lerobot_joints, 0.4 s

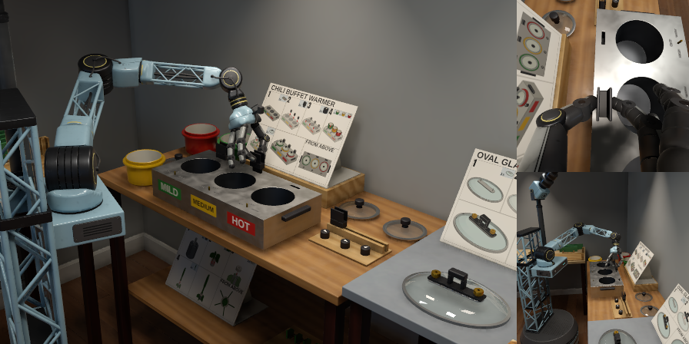R joints -71 72 -88 99 46 66 142, 717 121 172, 12 -51 -85, -96 -29 5, 17, tips 0 -20 175, 30 94 176, 0 20 177, -30 95 176. Torso joints 462. Base. Camera -287 -1910 1066, 41 82 -39, 90 -44 0
{"j1.pos": -70.9, "j2.pos": 72.1, "j3.pos": -87.7, "j4.pos": 99.1, "j5.pos": 46.4, "j6.pos": 65.9, "j7.pos": 141.9, "grip.pos": 11, "thumb_x.pos": 0.0, "thumb_y.pos": -20.0, "thumb_z.pos": 174.6, "index_x.pos": 30.3, "index_y.pos": 94.0, "index_z.pos": 175.9, "middle_x.pos": 0.0, "middle_y.pos": 20.0, "middle_z.pos": 176.9, "ring_x.pos": -30.3, "ring_y.pos": 95.1, "ring_z.pos": 175.9, "t1.pos": 462.5, "forward.pos": 0.0, "left.pos": 0.0, "turn_left.pos": 0.0}

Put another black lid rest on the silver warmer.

{"j1.pos": -70.9, "j2.pos": 72.5, "j3.pos": -87.0, "j4.pos": 99.6, "j5.pos": 46.9, "j6.pos": 65.1, "j7.pos": 142.0, "grip.pos": 1, "thumb_x.pos": 0.0, "thumb_y.pos": 7.5, "thumb_z.pos": 160.5, "index_x.pos": 30.3, "index_y.pos": 94.1, "index_z.pos": 175.8, "middle_x.pos": 0.0, "middle_y.pos": -23.5, "middle_z.pos": 151.4, "ring_x.pos": -30.3, "ring_y.pos": 94.7, "ring_z.pos": 176.1, "t1.pos": 462.5, "forward.pos": 0.2, "left.pos": 0.0, "turn_left.pos": 0.0}
